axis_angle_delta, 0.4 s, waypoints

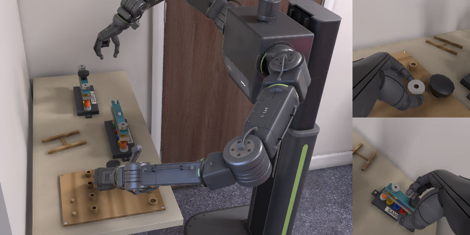R 494 -309 214, 0 0 -100, 100 0 0, 35, tips 13 15 104, 20 63 105, 5 63 105, -8 34 55, -18 33 50. L 562 130 22, -19 -69 -70, -97 26 0, 15, tips 13 -19 104, 13 -56 105, 6 -38 52, -8 -36 47, -18 -35 43. Base. Camera 666 1125 856, -25 -81 -53, -96 27 4

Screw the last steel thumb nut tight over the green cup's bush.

right position: -0.1 0.0 0.0; rotation: -0.57 -0.42 0.71 0.3; gripper: 3.5; thumb: 0.0 0.0 0.0; index: 0.0 0.0 0.0; middle: 0.1 0.1 0.0; ring: 0.0 0.0 0.0; little: 0.0 0.0 -0.1
left position: 0.1 -0.2 -0.3; rotation: 0.86 -0.51 -0.05 0.4; gripper: 0.1; thumb: 0.1 -1.5 -0.4; index: 0.2 1.5 -0.4; middle: 0.0 0.0 0.1; ring: 0.0 0.1 0.1; little: 0.1 0.1 0.1
base: 0.0 0.0 0.0
